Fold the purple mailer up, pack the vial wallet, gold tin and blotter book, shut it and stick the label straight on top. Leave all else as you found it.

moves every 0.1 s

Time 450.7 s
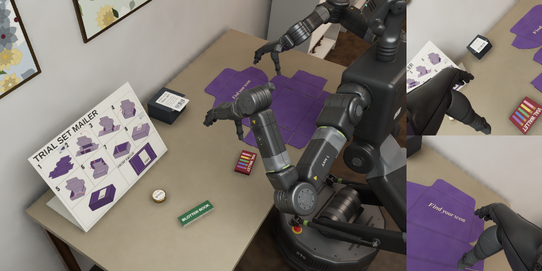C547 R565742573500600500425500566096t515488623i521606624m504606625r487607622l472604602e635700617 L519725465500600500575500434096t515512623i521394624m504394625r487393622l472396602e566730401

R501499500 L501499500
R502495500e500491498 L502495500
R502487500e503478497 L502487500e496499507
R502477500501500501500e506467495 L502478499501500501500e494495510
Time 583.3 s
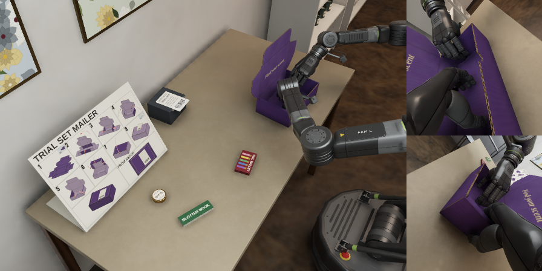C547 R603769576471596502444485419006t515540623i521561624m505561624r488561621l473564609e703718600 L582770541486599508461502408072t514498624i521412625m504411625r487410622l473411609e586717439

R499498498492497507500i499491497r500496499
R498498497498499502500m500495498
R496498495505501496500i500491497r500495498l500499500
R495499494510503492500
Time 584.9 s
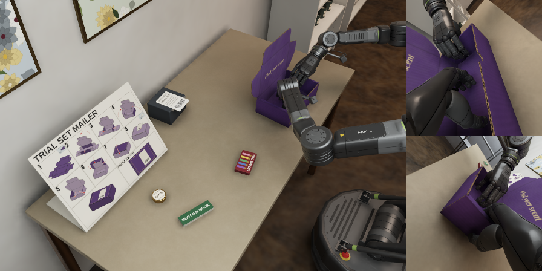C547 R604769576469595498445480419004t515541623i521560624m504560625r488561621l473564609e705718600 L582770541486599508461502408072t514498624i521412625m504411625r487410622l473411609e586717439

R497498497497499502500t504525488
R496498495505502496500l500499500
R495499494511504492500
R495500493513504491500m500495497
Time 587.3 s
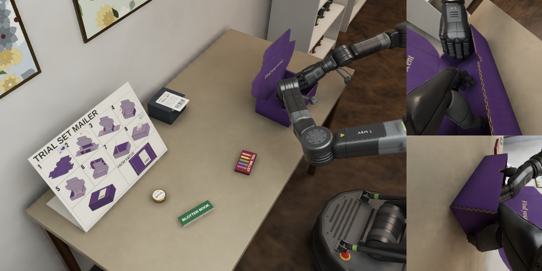C547 R601769577448572546437503423006t517539623i521561624m504561625r488561621l473562609e712720600 L582770541486599508461502408072t513498624i520411625m504411625r487410622l473411609e586717439

R500511501
hold
Ri500499500
R500511501
hold
Rt499506498m500499499
R500509501t500502499i500499500m500499500r500499500 Lt502498501i501500500
R499506500t500499500i500501500m500501500r500501500l500501500e503503499 Li501499500m500499500r500499500
R500502500t500499500i500502500m500502500r500502500l500502500e503501500 Lt502499501l500497499
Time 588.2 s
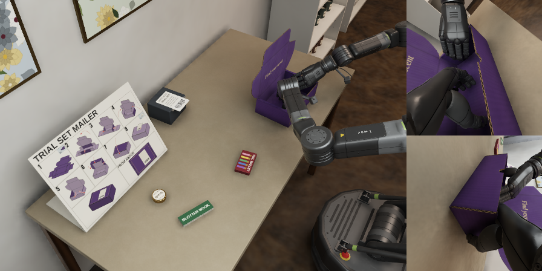C547 R601769577447571546437504423008t517538624i521561624m504561625r488561621l473562609e711719601 L582770541486599508461502408073t513498624i520412625m504410625r487410622l473411609e586717439

R500497501503499503500t500499500i500503500m500503500r500503500l500503500e505502500
R499488500501497504500t500498500i500503500m500503500r500503500l500503500 Lt503498500i501498500
R499478499499496505500t499492500i500506500m500506500r500506500l500506500 L500509497t503497500i501497500
R498470497t499485500i500513501m500510500r500510500l500511500 L500499497
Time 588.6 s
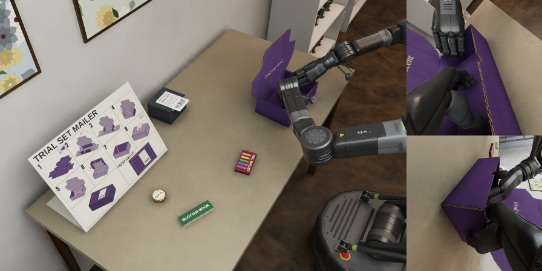C547 R601762576443569544440501420019t517533624i521566624m504567625r488567621l473568609e713716602 L582770541486599508461502408073t513498624i521411625m504410625r487410622l473408608e586717439

R498467496498499500500t498481500i500518501m500514500r500514500l500514500 L501486497501502499500t503497501i501497501
R504466496492502492500t499479501i500520501m500515501r500516501l499517500 L502468498t503498501
R513467497485505485500t499480500i500519500m500517500r500518500l499516499 L503455498501502500500t500500501i500501500
R520468499482507483500i500511500l500511499 L503451497500502500500t499501500e493476499
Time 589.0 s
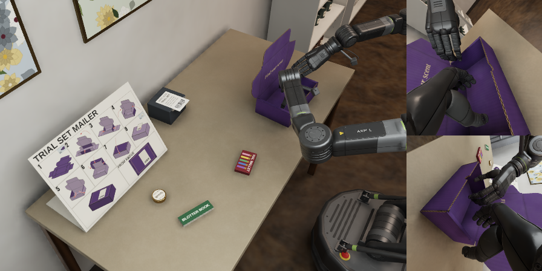C547 R604749575455583535436498423066t515508624i521591625m504586625r487587622l472589609e712707604 L582756540487599509458503409071t516496625i521409626m504410625r487410622l473408608e585713438

R526471503481509483500i500504500 L502452493e494476497
R536475510482513485500t500497500i500498500 L500456484499497499500e495480487
R545480515485516489500l500501500 L498463473499493498500e495483476
R550486519489518493500 L497474463499489497500e497487464
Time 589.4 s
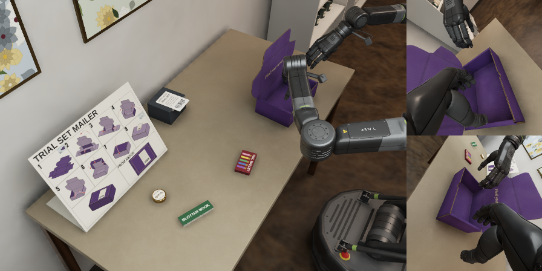C547 R621739580478596520421494438072t515503624i521591625m504590625r487591621l473593608e722699607 L582739532488599507464503407072t515497625i521410625m504410625r487410622l473408608e582703432

R552490521491519495500 L496484456499486496500e501492457
R553492523492520495500 L494490452499484496500e504493453
R552493523493520496500 L494494452499484496500e507494453
R552494523493520496500 L493495452499483496500e510494453
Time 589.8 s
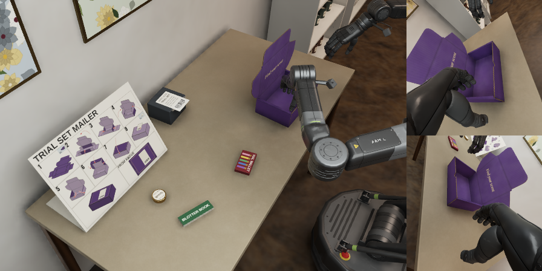C547 R644736590488598513406494465072t515503624i521591625m504590625r487591621l473593608e746694604 L580735511492600504488503401072t515497625i521410625m504410625r487410622l473408608e584700412

R553493523492520496500 L494495452498483495500e513493455
R553493523492520495500 L494495452498484495500e516492456
R551492523493519496500 L494494453499484496500
R547493521494517496500 L495495457499486497500
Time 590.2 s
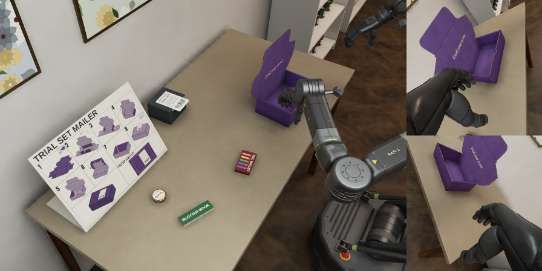C547 R667733600497600504400497494072t515503624i521591625m504590625r487591621l473593608e767688595 L578733491498600502513502401072t515497625i521410625m504410625r487410622l473408608e591697392

R541494518495515496500 L496496465498488497500
R524497511497509498500 L497498480
R507499504 L498500494499498499500
hold
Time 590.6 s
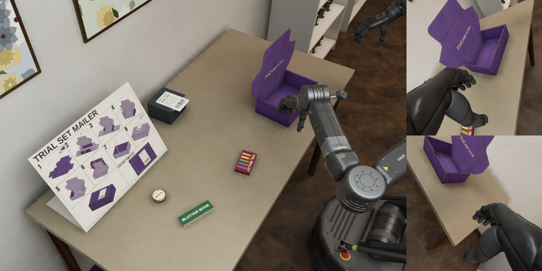C547 R676732604499600501400499505072t515503624i521591625m504590625r487591621l473593608e776685588 L578732483500600500521500402072t515497625i521410625m504410625r487410622l473408608e596695384

L498501501500500500500
hold
L500499499
hold
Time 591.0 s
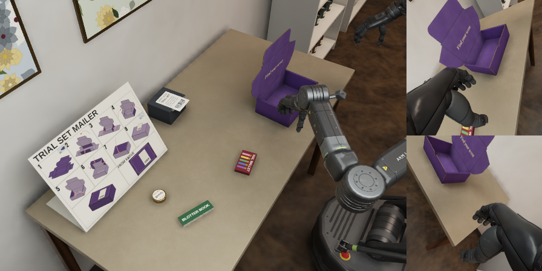C547 R676732604499600501400499505072t515503624i521591625m504590625r487591621l473593608e776685588 L577732483500600500521500402072t515497625i521410625m504410625r487410622l473408608e596695384

hold
L499500500
hold
L499500500
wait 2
L484503494500489500500
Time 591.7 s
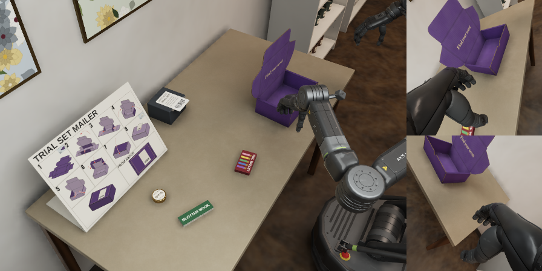C547 R676732604499600501400499505072t515503624i521591625m504590625r487591621l473593608e776685588 L577732483500600500523500403072t515497625i521410625m504410625r487410622l473408608e596695384

L469507489500478500500
L462509487500473500500
L462508487500472500500
L462508487500471500500
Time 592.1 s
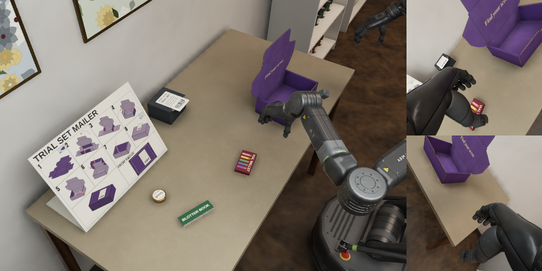C547 R676732604499600501400499505072t515503624i521591625m504590625r487591621l473593608e776685588 L561736477500600500559500420072t515497625i521410625m504410625r487410622l473408608e597696383

L463509487500472500500
L463512488500472500500
L463516488499472500500
L465528488499475500500e494506510
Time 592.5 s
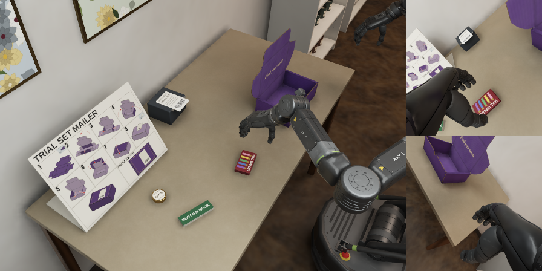C547 R676732604499600501400499505072t515503624i521591625m504590625r487591621l473593608e776685588 L545742472501600500587499450072t515497625i521410625m504410625r487410622l473408608e596698385

L471540490499479501500
L483541494500487501500
L494536498
L499522499
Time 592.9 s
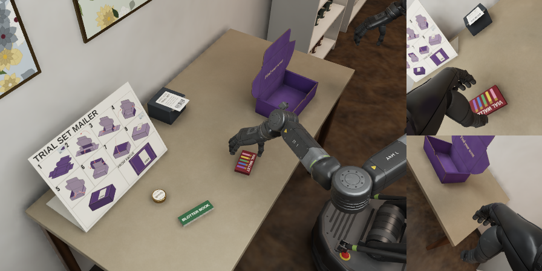C547 R676732604500600501400500505072t515503624i521591625m504590625r487591621l473593608e776685588 L538758469501600500593499464072t515497625i521410625m504410625r487410622l473408608e594702389

hold
hold
hold
L500511500
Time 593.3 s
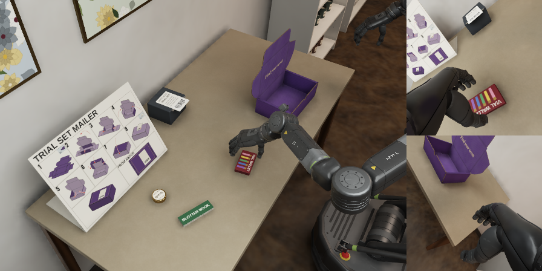C547 R676732604499600501400499505072t515503624i521591625m504590625r487591621l473593608e776685588 L539759469500600500593500464072t515497625i521410625m504410625r487410622l473408608e594703389

L500522500500499500500
L500524499
L499519499
L500514499
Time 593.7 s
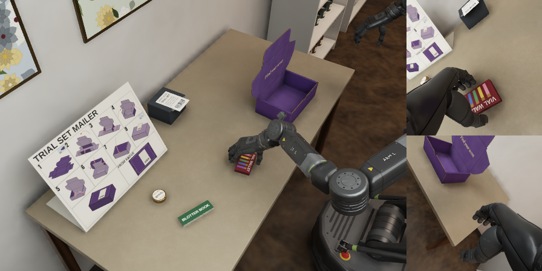C547 R676732604500600501400499505072t515503624i521591625m504590625r487591621l473593608e776685588 L538769469500600500594500465072t515497625i521410625m504410625r487410622l473408608e594706390

L500509500500500501500
L500505500
hold
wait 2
Lm499499500
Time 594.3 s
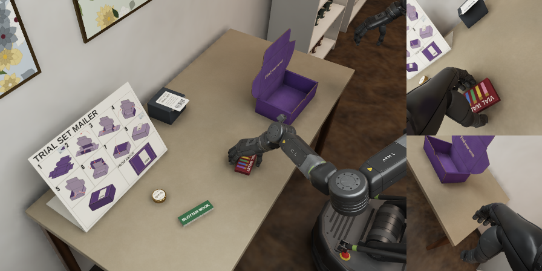C547 R676732604500600501400499505072t515503624i521591625m504590625r487591621l473593608e776685588 L538771469499600500594501465072t515497625i521410625m504410625r487410622l473408608e594707390

Lt500495500i500506500m500506500r500505500l500505501
Lt500490500i500512500m500511500r500511500l500511501
Lt500489500i500512500m500512500r500511500l499512500
Lt500489500i500512500m500512500r500512500
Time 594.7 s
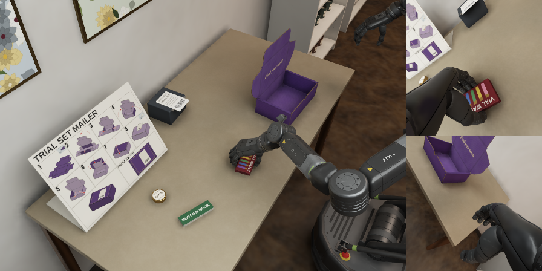C547 R676732604499600501400499505072t515503624i521591625m504590625r487591621l473593608e776685588 L539771469500600500594500465054t515490625i521421625m504421625r487420622l473421609e595707390

Lt500489500i500505500m500505500r500505500
Lt500495500i500502500m500500499r500501500l500502500
Lt500481498i499507499m500502499r501502499
Lt501470494i499513497m500506498r501504499
Lt502468493i499516497m500508498l500501500
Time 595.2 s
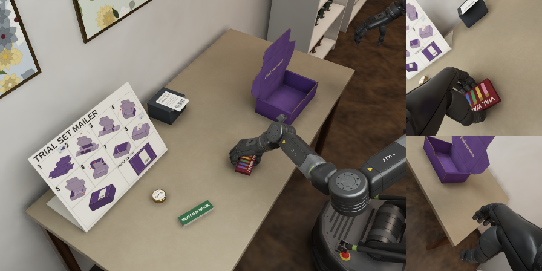C547 R676732604499600501400499505072t515503624i521591625m504590625r487591621l473593608e776685588 L538771469500600500594500465051t516488625i521422625m504422625r487422622l473423609e595707390

L500500500t502467492i500519496m500511498l500502500
Ll500504500
hold
L500491500
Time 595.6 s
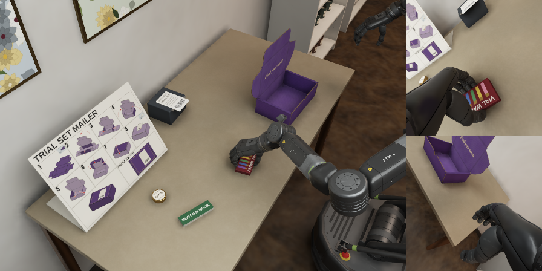C547 R676732604500600501400499505072t515503624i521591625m504590625r487591621l473593608e776685588 L539771469500600500594500465050t516487624i521422625m504422625r488422622l473427609e595707390

L500475500
L500457501e499484496
L502445503500502500500e498480497
L507444512500508500500e496483502
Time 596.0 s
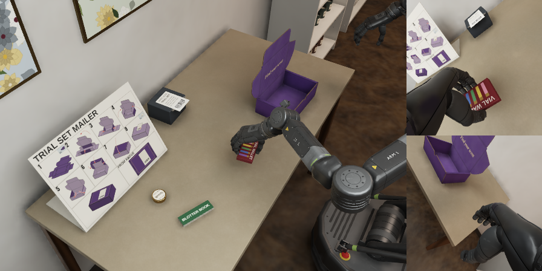C547 R676732604500600501400499505072t515503624i521591625m504590625r487591621l473593608e776685588 L539752470499600500593501463050t516487624i521422625m504422625r488422622l473427609e594701388

L514452525500517499500e493487509
L519466535500524499500t500468493
L521483539500527500500
L522494540500529500500
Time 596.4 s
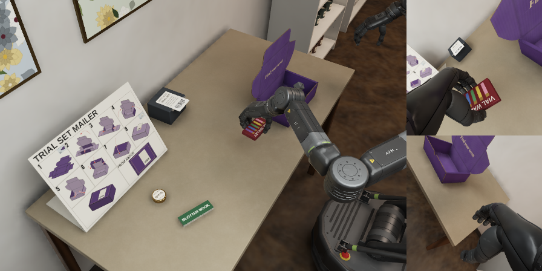C547 R676732604500600501400500505072t515503624i521591625m504590625r487591621l473593608e776685588 L547740486500600500574500433050t516487624i521422625m504422625r488422622l473427609e591698393

L521498539500530500500
L520499537500529500500
L520499536500529500500
L521499536500529500500
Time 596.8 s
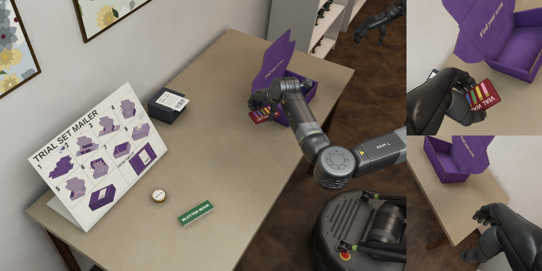C547 R676732604500600501400500505072t515503624i521591625m504590625r487591621l473593608e776685588 L555740500500600499542499409050t516487624i521422625m504422625r488422622l473427609e586700404

L520499536501529500500
L520500536501529500500
L520500536500529500500e493501539
L521499536500529500500
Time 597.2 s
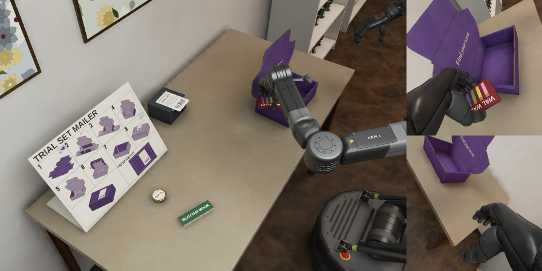C547 R676732604500600501400500505072t515503624i521591625m504590625r487591621l473593608e776685588 L565740519500600499494499400050t516487624i521422625m504422625r488422622l473427609e583702419

L521499537500529500500
L522501538500529500500
L523502540501529500500
L520509536501525500500t499468493
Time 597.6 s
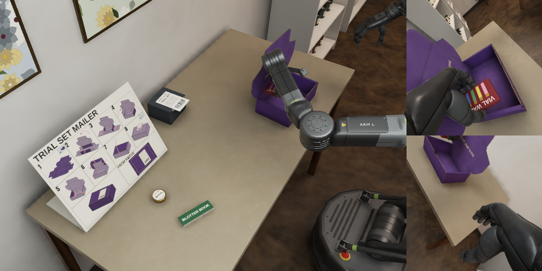C547 R676732604500600501400500505072t515503624i521591625m504590625r487591621l473593608e776685588 L574741536500600500453500412050t516487624i521422625m504422625r488422622l473427609e583703441

L515519525500518500500
L509520513500510500500
L503510504
hold
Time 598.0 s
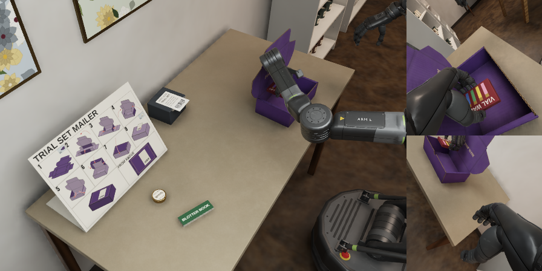C547 R675732604500600501400500505072t515503624i521591625m504590625r487591621l473593608e776685588 L577747542500600500442500419050t515487624i521423625m504422625r488422622l473427609e585706452

hold
hold
hold
L500520499
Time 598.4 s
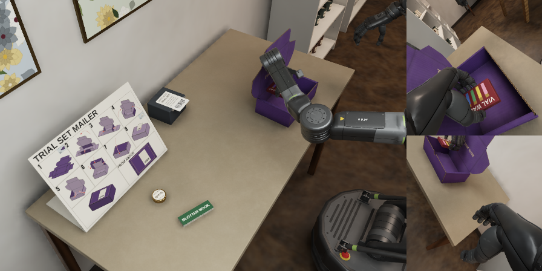C547 R676732604500600501400499505072t515503624i521591625m504590625r487591621l473593608e776685588 L577748542500600500442500418050t515487624i521423625m504422625r488422622l473427609e585706452

L500540498e504516500
L500545498500501500500
L500537499
L501530499
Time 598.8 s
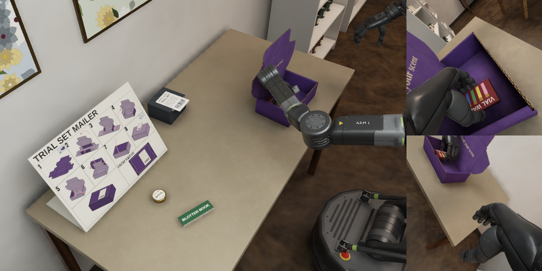C547 R675732604500600501400500505072t515503624i521591625m504590625r487591621l473593608e776685588 L577767542500600499441500419050t515487624i521423625m504422625r488422622l473427609e588714453

L500519499
L500508499
L500502499
Lt501467493m501510498r500504499
hold
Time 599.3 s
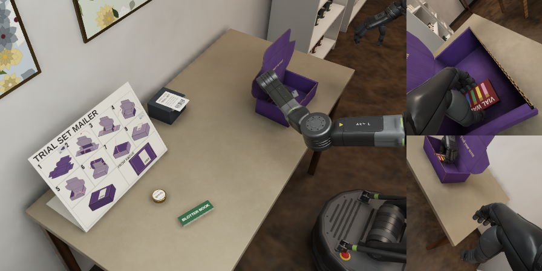C547 R676732604500600501400499505072t515503624i521591625m504590625r487591621l473593608e776685588 L577770542500600500441500419050t515488625i521423625m504422625r487422622l473427609e589717453

Lt501475496i499514498m501508499r500503500
Lt500491500i500505500m500503500r500501500
Lt500501500i500499500m499500500r500499500l500499500
Li500498500m499498500l500498500
Lt500501500i500497500m500497500r500498500l500497500
Lt500501500i500497500m500497500r500497500l500497500
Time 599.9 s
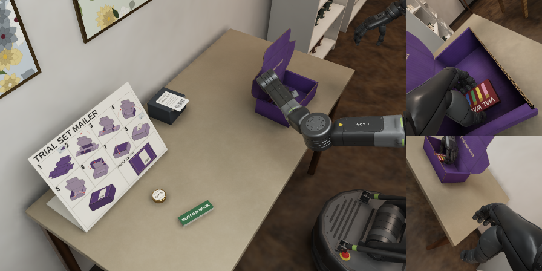C547 R676732604500600501400500505072t515503624i521591625m504590625r487591621l473593608e776685588 L577770542500600500441500419055t515491625i521422625m504421625r487421622l473425609e589717453

Lt500504499i500493500m500494500r500494500l500493500
Lt500505499i500489500m500489500r500492500l500488500
Lt500503500i500488500m500489500r500494500
Li499491499m500491500
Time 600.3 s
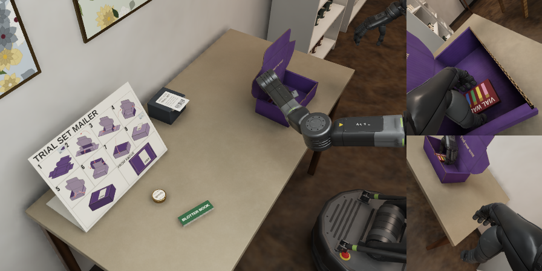C547 R676732604500600501400500505072t515503624i521591625m504590625r487591621l473593608e776685588 L577770542500600500441500419069t515495624i521411625m504412625r487413622l473413609e589717453

Lt500499500i499497499m500494500
Li500503500
L500499499i500504501
L500493499i500504501m500499501
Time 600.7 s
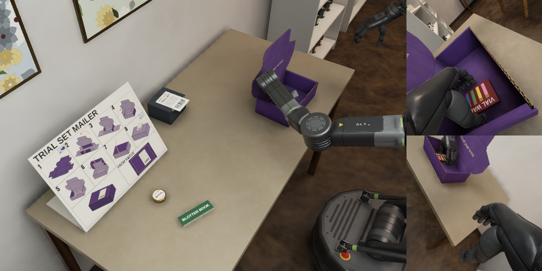C547 R676732604500600501400500505072t515503624i521591625m504590625r487591621l473593608e776685588 L577770542500600500441500419070t515494624i521411625m504408625r487412622l473412609e589717453

L500485499m500500501
L500472499m500504501
L501461498m500505500
L502453495500499500500e491477492
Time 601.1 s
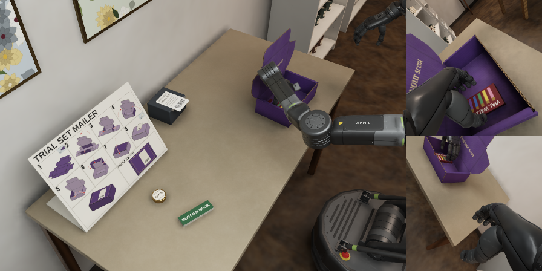C547 R676732604500600501400500505072t515503624i521591625m504590625r487591621l473593608e776685588 L577759542500600500442500419068t515494624i521413626m504410626r487412622l473412609e587712452

L503451490500497500500e490476486
L502455476500491500500e489481468
L501464461500485500500e489486451
L499475449500480500500e493491438
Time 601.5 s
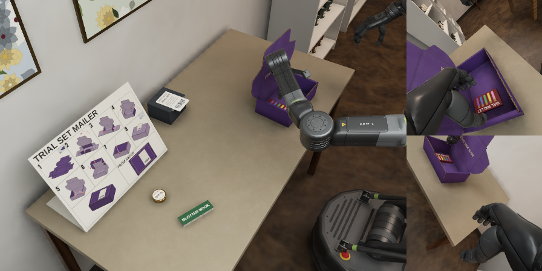C547 R676732604500600501400499505072t515503624i521591625m504590625r487591621l473593608e776686588 L578741532499600500453499412067t515494624i521413626m504412625r487412622l473412609e582704438

L498484445500477499500e499493434
L498489444500476499500e505493434
L499492445500476499500e510492436
L499492445500476500500
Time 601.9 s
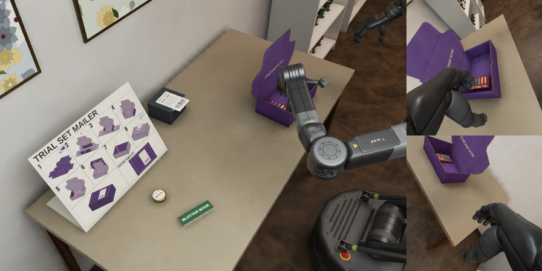C547 R676732604500600501400499505072t515503624i521591625m504590625r487591621l473593608e776685588 L577735508499600500486500401067t515494624i521413626m504412625r487412622l473412609e585700410

L498492444500477500500
L498491448500479499500
L498493456500482499500
L499496475499489499500
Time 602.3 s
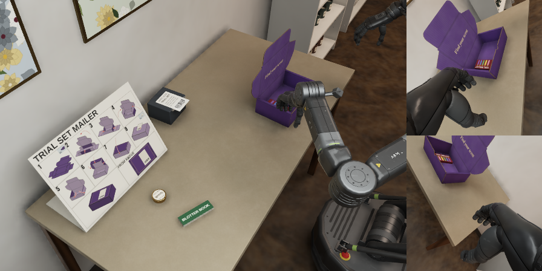C547 R676732604499600501400499505072t515503624i521591625m504590625r487591621l473593608e776686588 L577732486499600501518501402067t515494624i521413626m504412625r487412622l473412609e594696387

hold
L499500500
hold
B500501499
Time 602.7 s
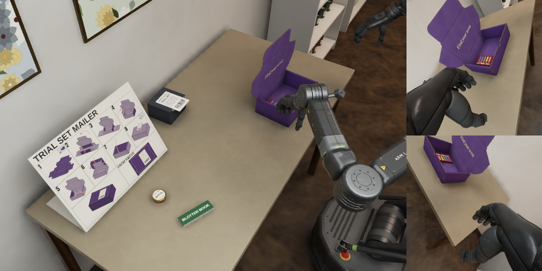C547 R676732604500600501400499505072t515503624i521591625m504590625r487591621l473593608e776686588 L577732484500600499521499402067t515494624i521413626m504412625r487412622l473412609e596696385

B500508490
R500499499 B500522474
L498500498501500500500 B501537456
B502547444
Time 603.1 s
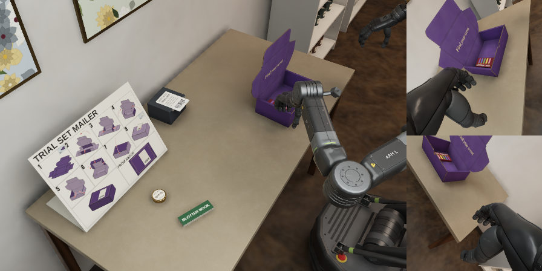C547 R681733599499600500401499512072t515503624i521591625m504590625r487591621l473593608e779686576 L574732487500600499514500401067t515494624i521413626m504412625r487412622l473412609e585696385

L497501496 B502552438
B502551439
B501544446
R502502504499500500500 B501533459
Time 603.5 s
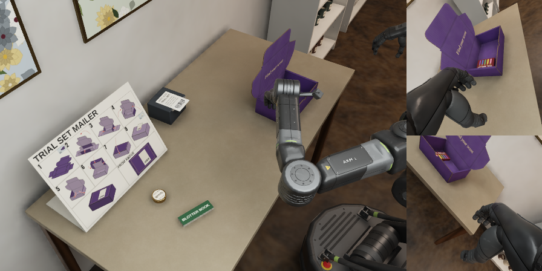C547 R690732582500600501405500530072t515503624i521591625m504590625r487591621l473593608e783686542 L564732491500600500496500400067t515494624i521413626m504412625r487412622l473412609e558696391

B500518477
hold
hold
hold
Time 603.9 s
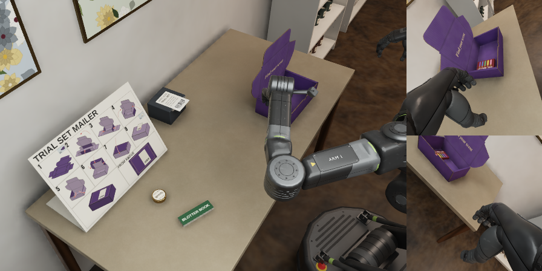C547 R692732579500600500406500534072t515503624i521591625m504590625r487591621l473593608e783686535 L563732493500600500492500400067t515494624i521413626m504412625r487412622l473412609e552696393

hold
hold
hold
hold
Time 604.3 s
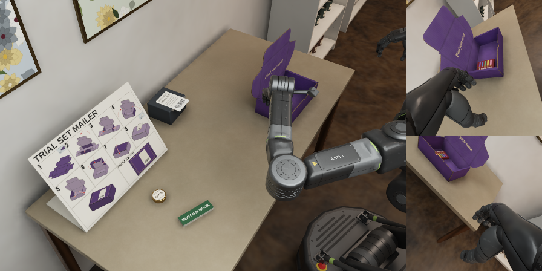C547 R692732579500600501406500534072t515503624i521591625m504590625r487591621l473593608e783686535 L563732493500600500492500400067t515494624i521413626m504412625r487412622l473412609e552696393

hold
hold
L481501489500493500500
L460503477500486500500
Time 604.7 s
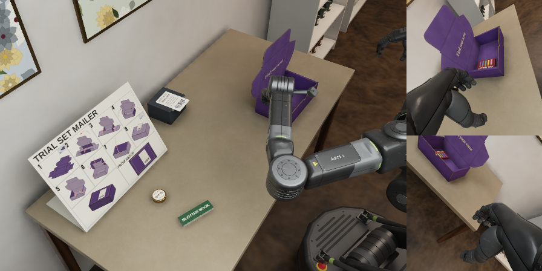C547 R692732579500600500406500534072t515503624i521591625m504590625r487591621l473593608e783686535 L560732492500600500496500400067t515494624i521413626m504412625r487412622l473412609e553695391

L449504469500481500500
L446504468500480500500
L445504468500479500500
L445505468500478500500
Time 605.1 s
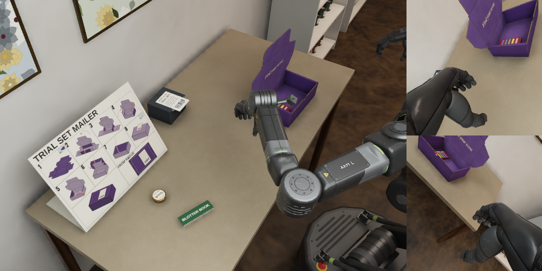C547 R692732579500600501406500534072t515503624i521591625m504590625r487591621l473593608e783686535 L538734478500600500525500403067t515494624i521413626m504412625r487412622l473412609e558693378

L444504468500478500500
L445504468500478501500
L446504468500478501500
L445505468499478500500
